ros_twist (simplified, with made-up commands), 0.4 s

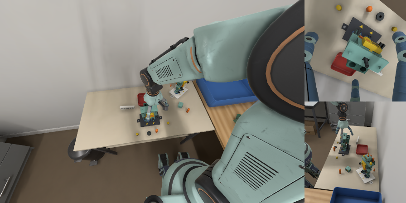R 329 181 181, 1 -2 -100, -9 100 -2, 142, tips 0 -82 147, 72 41 147, -72 41 147. Base. Camera 43 206 705, 53 -3 -85, -6 -100 0

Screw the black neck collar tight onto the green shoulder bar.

twist: {linear: {x: -0.069, y: 0.022, z: 0.072}, angular: {x: 0.02, y: 0.02, z: 0.45}}
gripper: {position: 0.142}
thumb: {thumb_x: 0.000, thumb_y: 0.000, thumb_z: 0.000}
index: {index_x: 0.000, index_y: 0.000, index_z: 0.000}
middle: {middle_x: 0.000, middle_y: 0.000, middle_z: 0.000}
cmd_vel: {linear: {x: 0.000, y: 0.000}, angular: {z: 0.000}}
